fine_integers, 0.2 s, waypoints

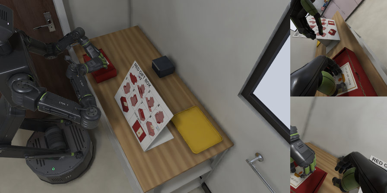R 448 -34 184, 41 34 -85, 87 13 47, 18, tips 15 30 124, 21 63 125, 4 63 126, -13 64 121, -27 66 109. L 459 106 84, 25 5 -97, -23 97 0, 28, tips 15 -25 125, 20 -68 125, 4 -68 125, -13 -69 121, -28 -71 109. Base. Camera 224 -1043 1188, 29 54 -79, 90 -44 3
44750,-3423,18417,18196,22762,8188,1817,1514,2995,12419,2119,6288,12509,409,6336,12555,-1273,6384,12138,-2729,6620,10940,45888,10564,8428,-3304,28656,369,2793,1499,-2485,12451,2046,-6753,12505,419,-6803,12488,-1252,-6911,12137,-2763,-7117,10914,0,0,0

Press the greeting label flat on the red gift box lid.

44772,-3462,18449,18203,22770,8171,1813,1531,3054,12415,2116,6212,12544,412,6332,12558,-1281,6330,12146,-2731,6624,10938,45920,10643,9018,-3293,28693,434,2920,1536,-2502,12417,2111,-6910,12598,419,-6822,12495,-1254,-6905,12140,-2760,-7101,10913,37,-13,-2
